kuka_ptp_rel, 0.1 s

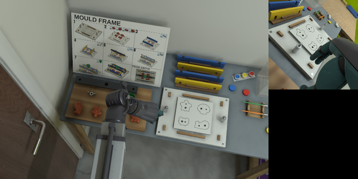R joints -5 83 33 -38 -81 89, 594 -63 95, 0 0 -100, 19 -98 0, 58, tips 15 11 122, 23 84 123, 6 84 123, -9 32 78, -18 32 70. Torso joints 672. Base. Camera 165 -93 1318, 40 8 -92, 19 -98 -1

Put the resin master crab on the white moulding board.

PTP_REL {A1 -1.74, A2 -1.14, A3 10.5, A4 0.22, A5 -2.15, A6 4.39}
GRIP(58.1)
